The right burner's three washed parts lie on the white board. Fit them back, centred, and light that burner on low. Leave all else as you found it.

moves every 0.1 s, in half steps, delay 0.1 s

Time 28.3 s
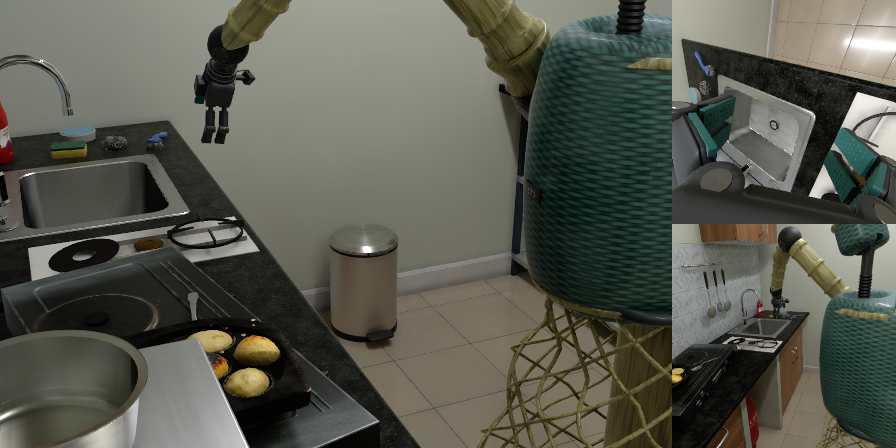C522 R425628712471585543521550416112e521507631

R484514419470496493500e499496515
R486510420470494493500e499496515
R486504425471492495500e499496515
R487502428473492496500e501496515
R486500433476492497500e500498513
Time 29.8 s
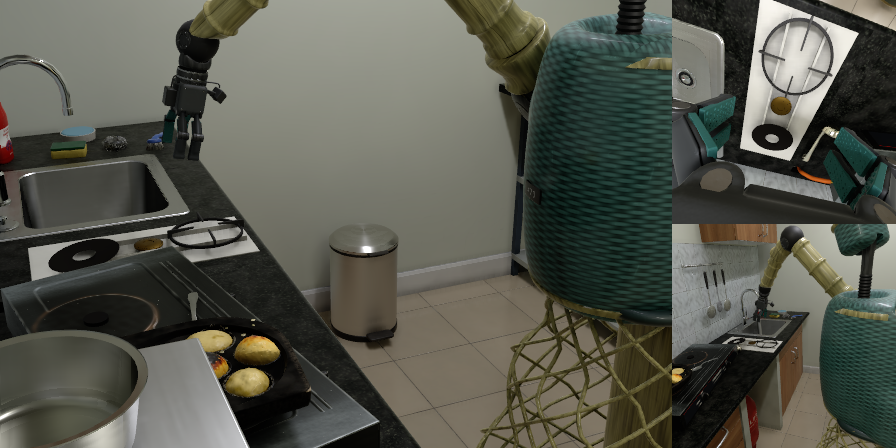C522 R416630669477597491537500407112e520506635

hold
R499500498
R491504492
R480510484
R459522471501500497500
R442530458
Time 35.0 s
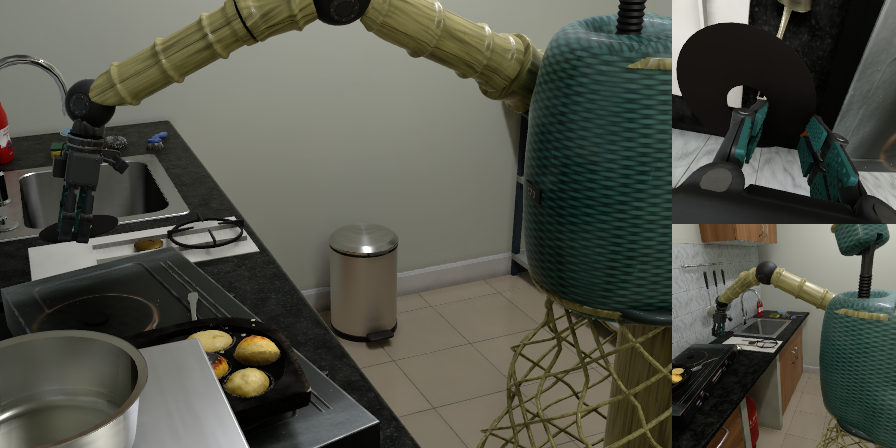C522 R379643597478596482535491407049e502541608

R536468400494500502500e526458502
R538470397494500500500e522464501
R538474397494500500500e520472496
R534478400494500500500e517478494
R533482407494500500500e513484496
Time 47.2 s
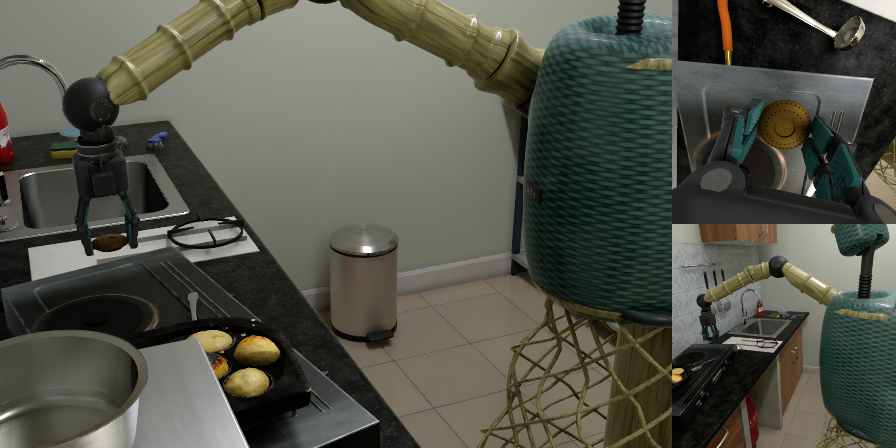C522 R402639572500600500593500536060e494539636

R509510394
R508516398
R506522410
R507526424
R506528448
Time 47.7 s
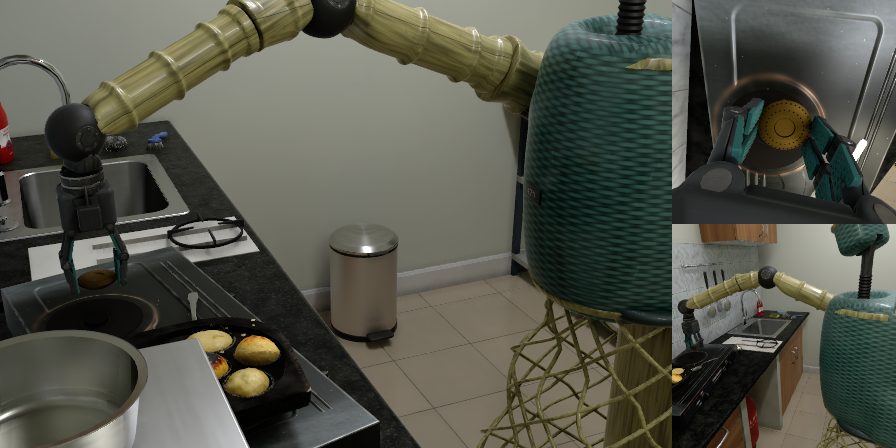C522 R404642544500600500593499536060e494551615

R503526465
R500518481
R501512491
hold
hold
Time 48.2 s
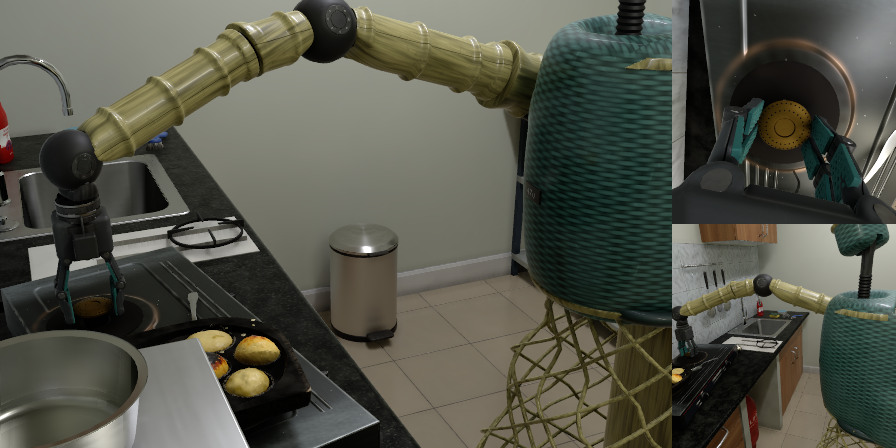C522 R404649535500600500593500536060e494558608

hold
hold
R500500500
R499500503
hold
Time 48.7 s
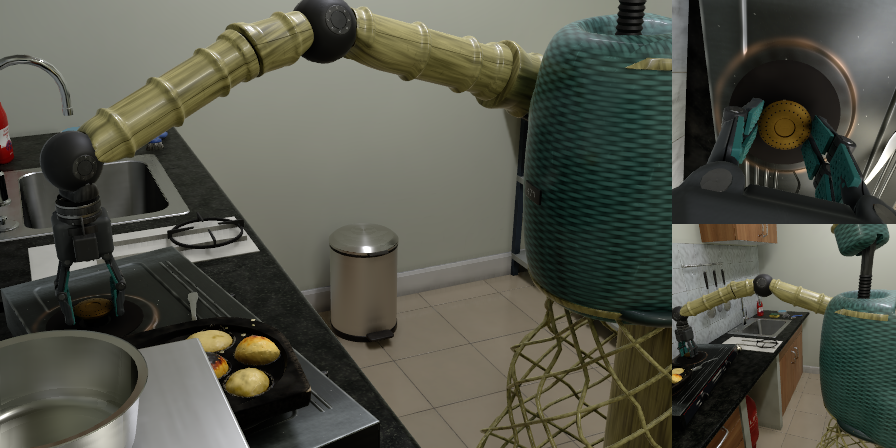C522 R404649535500600500593500536060e494558608

hold
hold
R504500499
R506504498
R504504499
R502504499
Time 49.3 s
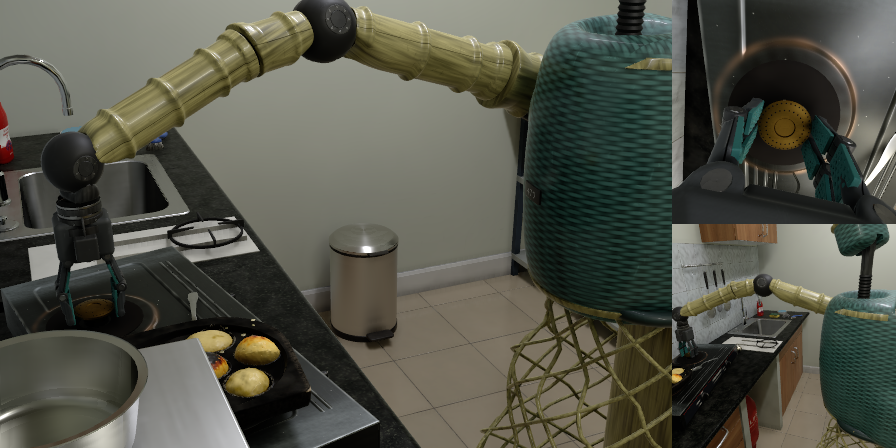C522 R405650535500600500593500536060e494558608

R500504500
R500504500
R500506500
R502506499e496504506
R502504499
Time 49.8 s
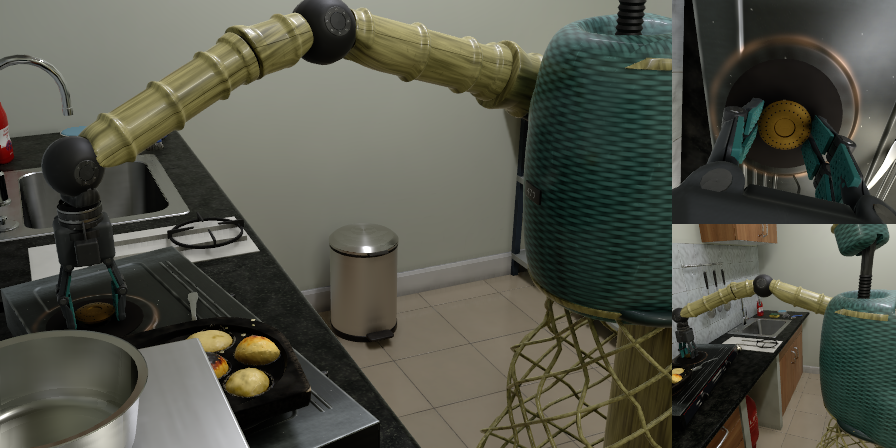C522 R405651535500600500593500536060e494559608

hold
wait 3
R500498500500500500510
R500498500500500500508
hold
hold
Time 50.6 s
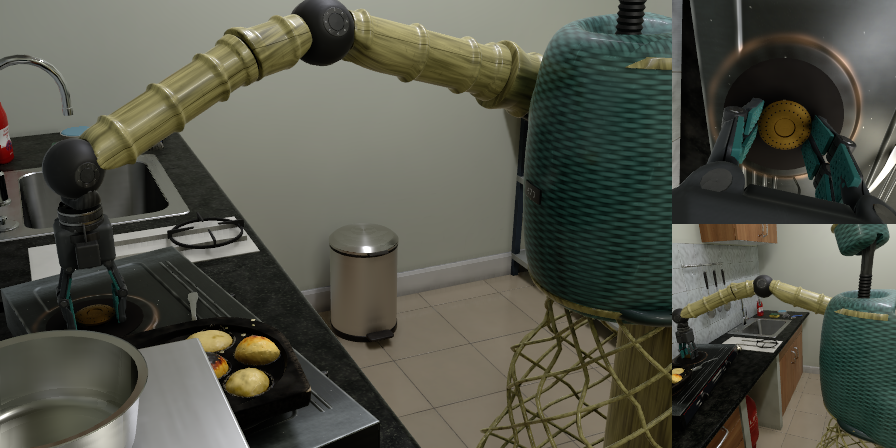C522 R405652535500600500593500536060e493560609

hold
hold
hold
R501492502
R502482506500502500506
R504466520500504500500
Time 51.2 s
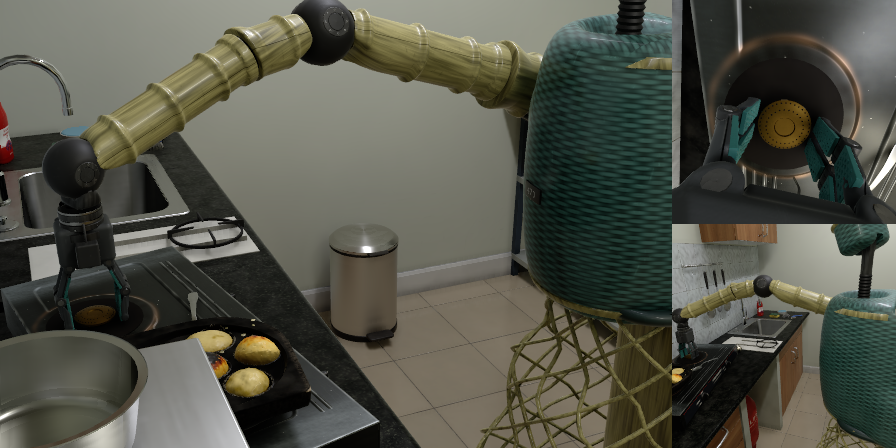C522 R405651535500600500593500536068e493559609

R506454538500508500500
R509454565500512500500
R514464586500514500500
R516474600499516498500
R517482604499516498500
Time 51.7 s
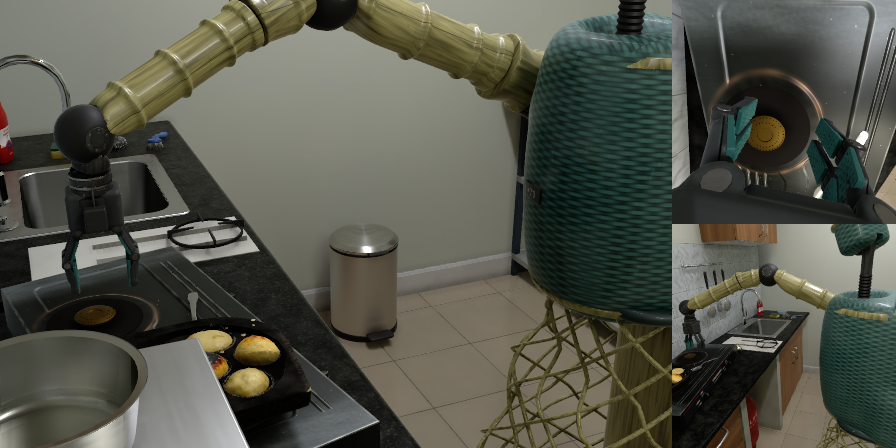C522 R407641548499600500596501528074e495544620

R516488604502516499500
R516490604502516499500
R515494604501516497500
R516496604499514498500
R516498606500516500500
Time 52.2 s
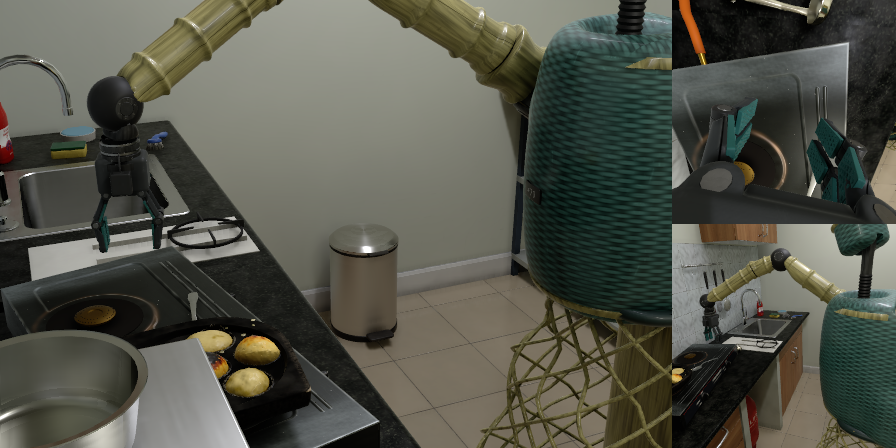C522 R412638577500600500599500513074e500528640

R518498606502516499500e517468570
R517500604502516499500
R515502602501516497500
R515504603501516497500
R516504604502516499500
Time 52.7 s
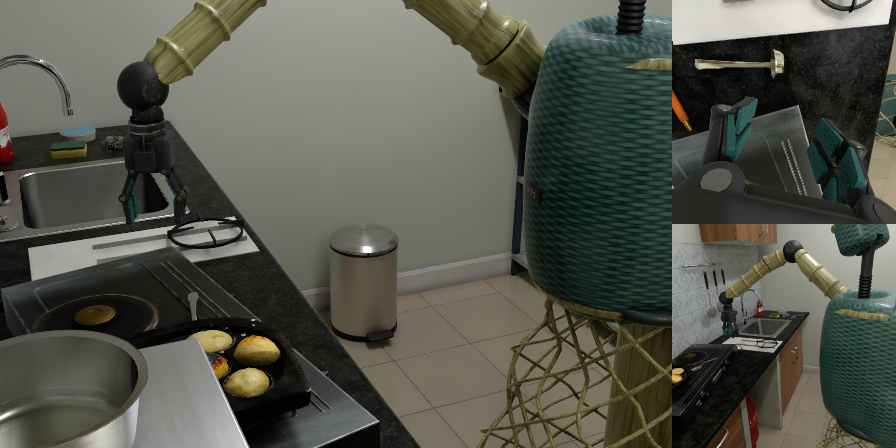C522 R416638606500600500600500498074e505519659

R517506604500516500500
R517506604500516500500
R516508604502516499500
R516510604502516499500
R517512602502516499500
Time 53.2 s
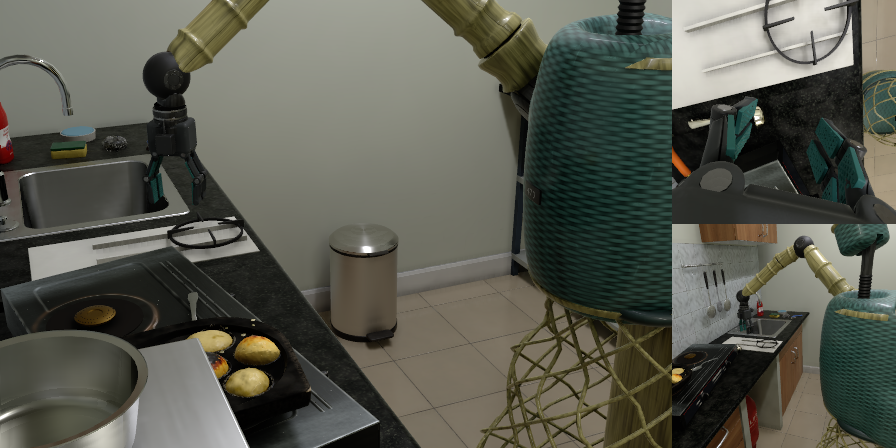C522 R421640634500600500598500483074e511514676

R517514604502516499500
R517516602500514500500
R514520601500514500500
R514528594502516499500
R512530582502514499500
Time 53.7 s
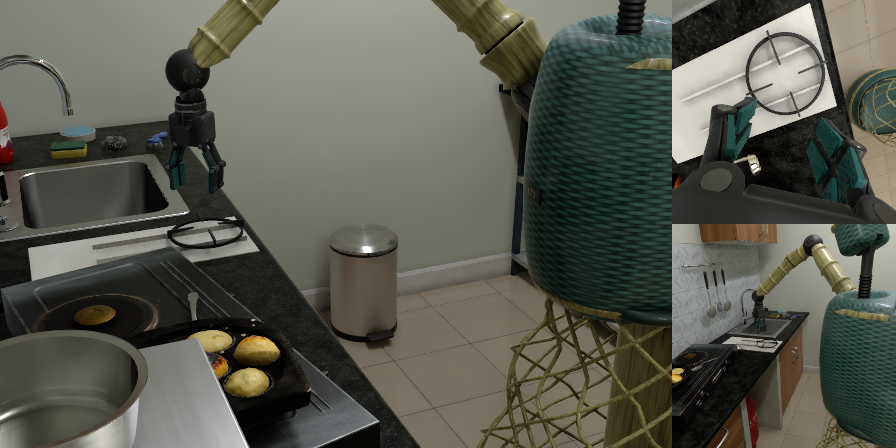C522 R426645662500600499595500469074e516513691

R509526558502510499500
R507520534502508499500
R504510513
R501502502500500500500
hold
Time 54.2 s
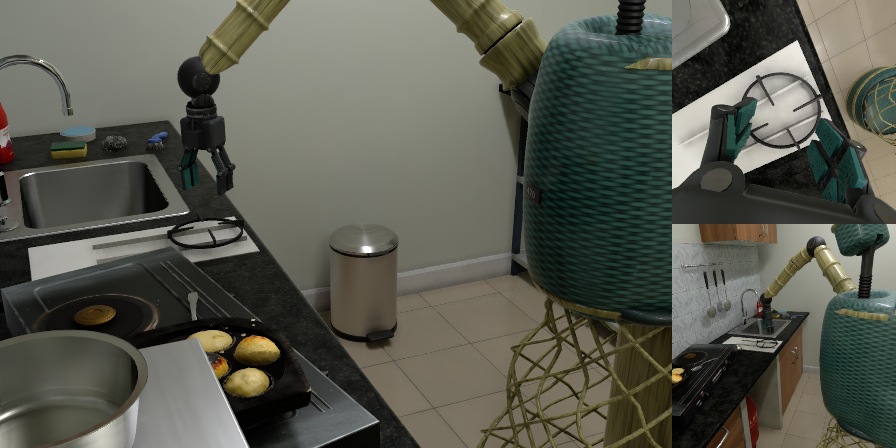C522 R428651677500600500592500460074e517515697

hold
R499510496
R499522492
R496540487
R492554484
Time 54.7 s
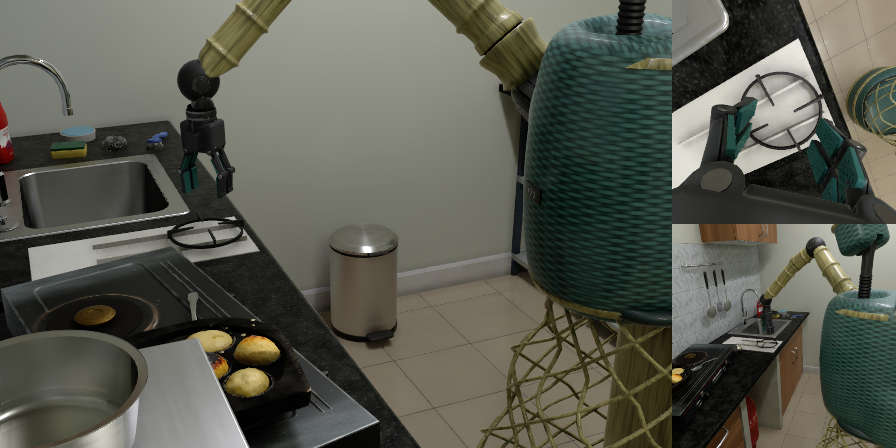C522 R428654676500600500592500460074e515516697

R492560484500502500500
R495554485
R497542491e477524495
R498530494e484518501
R501520497e490512501
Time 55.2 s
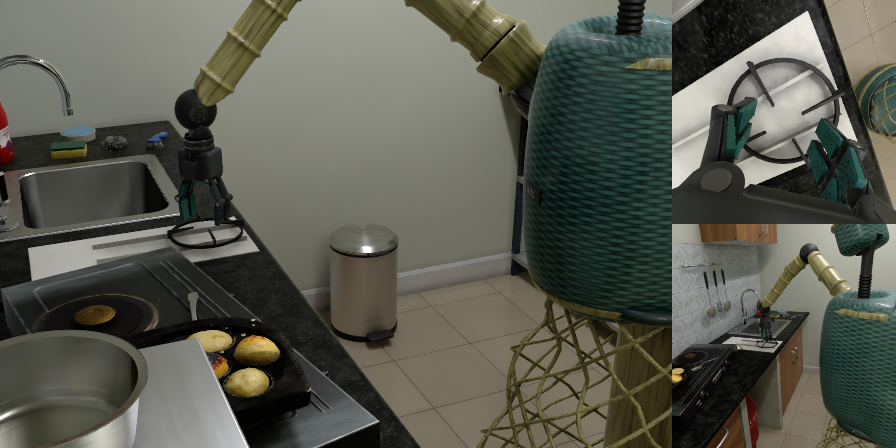C522 R426668672501600500591499460074e507524693

R502514499
hold
hold
R500498500500500500468
hold
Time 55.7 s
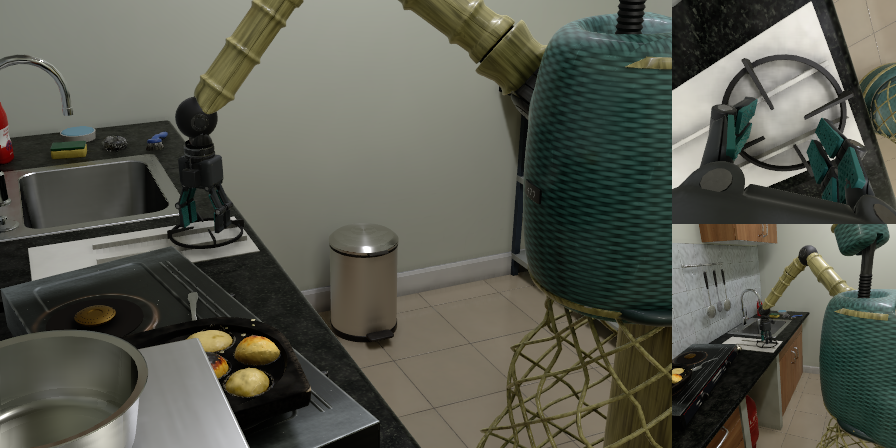C522 R426671672500600500591500460074e505526693

hold
hold
hold
hold
R501490497
R500476494
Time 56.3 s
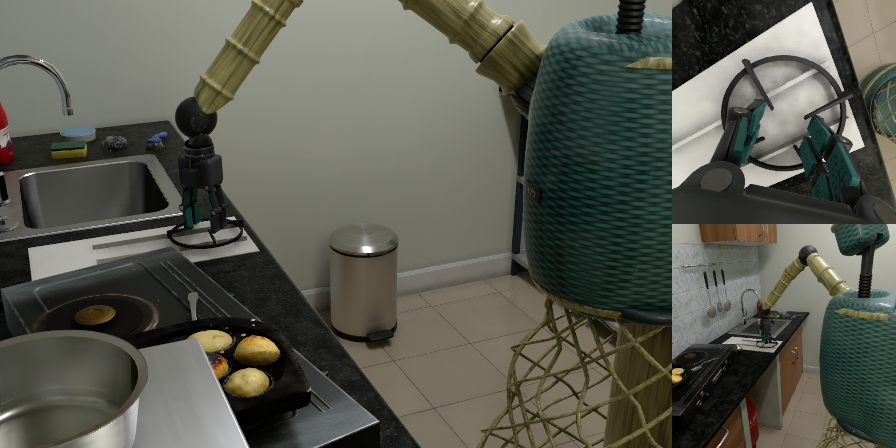C522 R426671672500600500591499460055e505526693

R499452485
R498430473
R496420455
R490418438
R487428422
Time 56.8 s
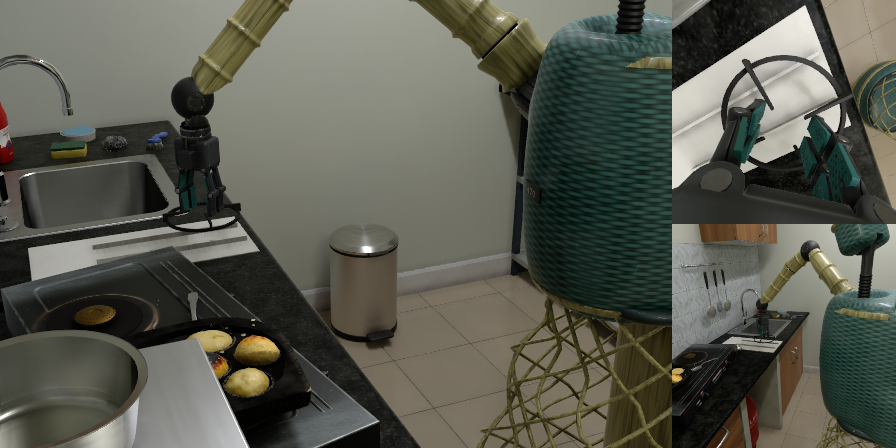C522 R425655665500600500591500460055e511516689

R488436411
R488446405
R484454402
R485462398
R484468396
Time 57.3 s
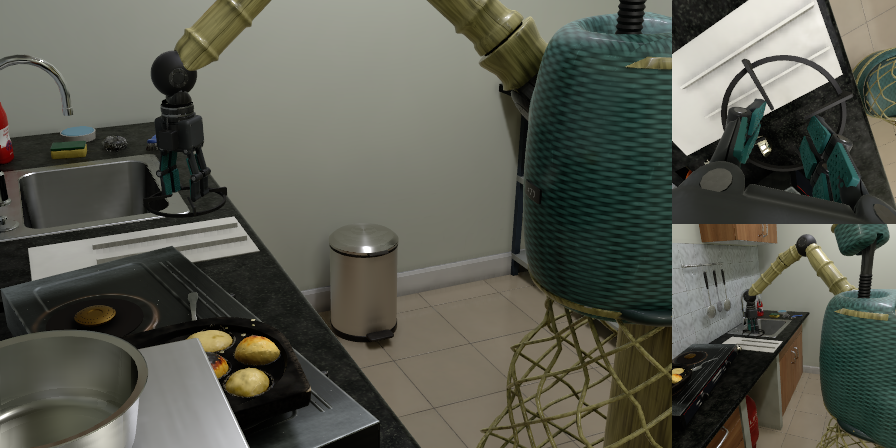C522 R421640640500600500591500459055e512512673

R484472396
R486476395
R484478396
R484482394
R485488391
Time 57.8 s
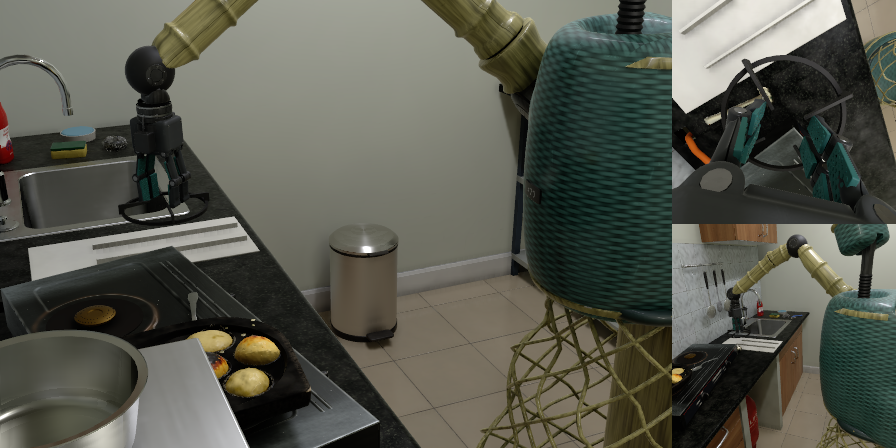C522 R417634614501600500591499459055e509514658

R485490391
R485492391
R483494392
R483500392
R483504392
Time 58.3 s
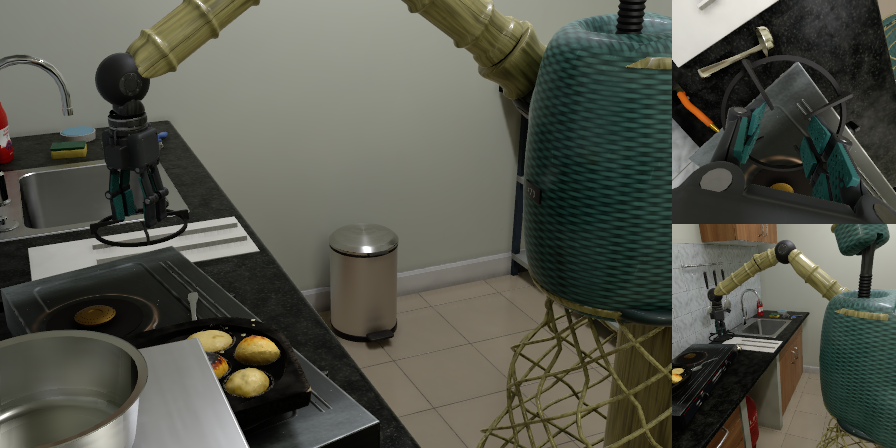C522 R411632582501600500591499460055e504523634

R486508393
R486510393
R484516396
R483522398
R486530408
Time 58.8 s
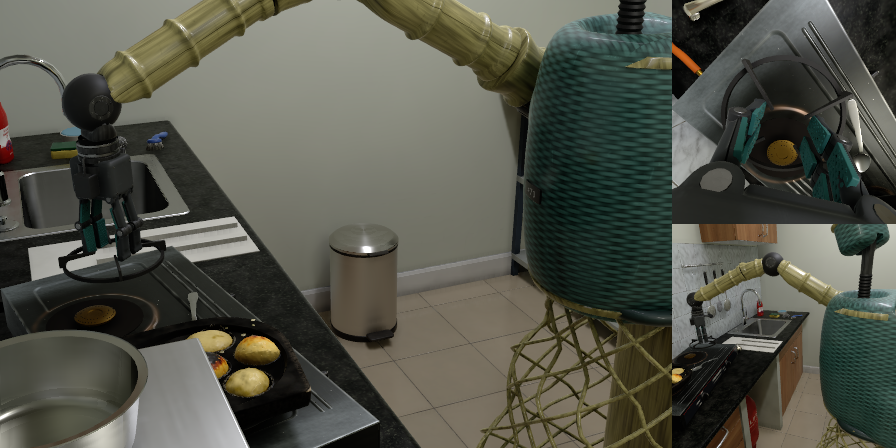C522 R407635553501600500591499460055e500540614

R489534422
R492536444
R496534463
R496526482
R499514492
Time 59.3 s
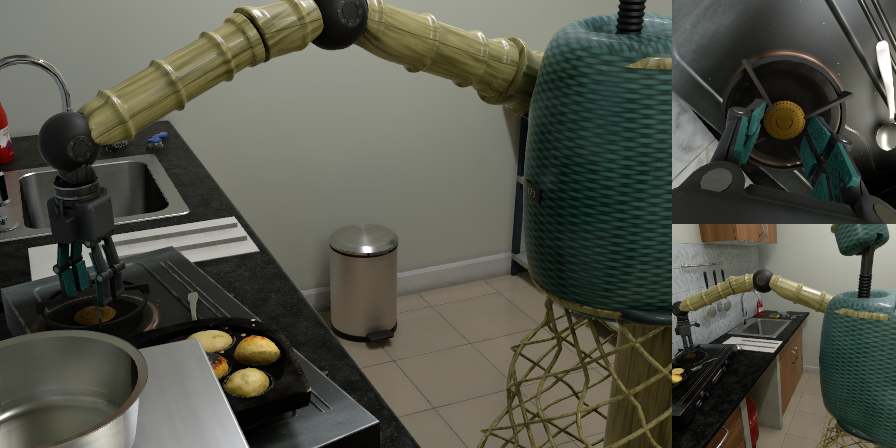C522 R404644536501600500591499460055e498554603

R499506498
hold
hold
hold
R502502499
R504506499
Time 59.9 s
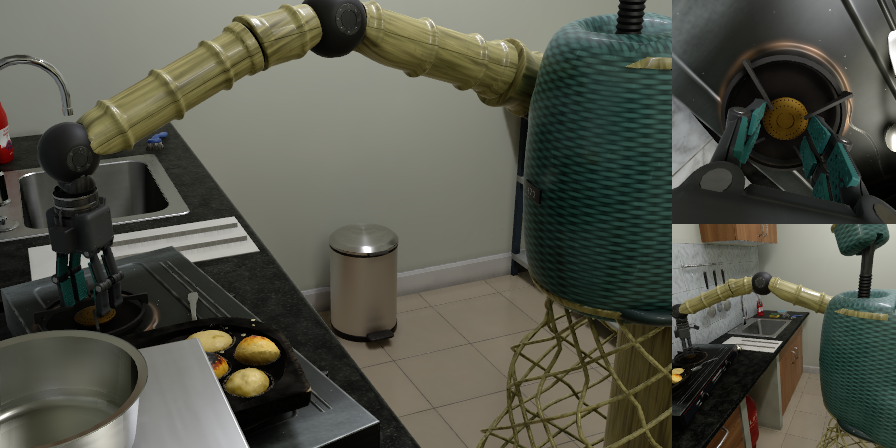C522 R404646535500600500591500460055e498555603

R502508499
R500506500
R501506502
R503506501
hold
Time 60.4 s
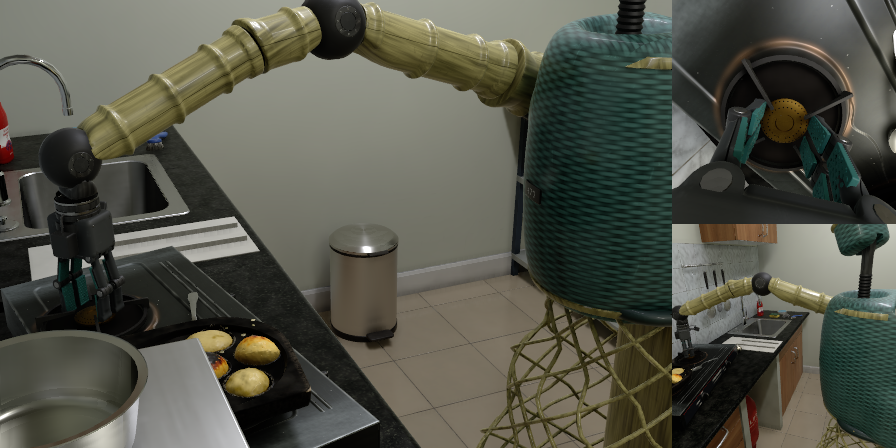C522 R404648535500600500592499460055e497556603

R500500500
hold
hold
R500500500501500502511
hold
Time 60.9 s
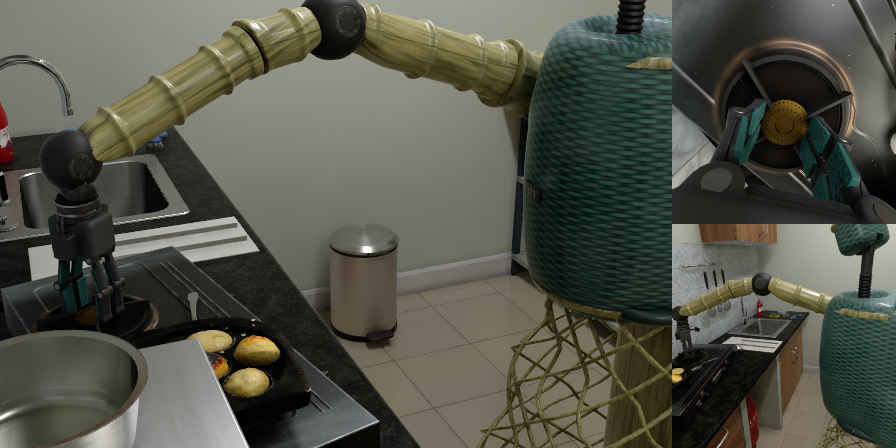C522 R404649535500600500591500460055e497556603

hold
hold
R502498499
R502492499
R503482501
R510464505
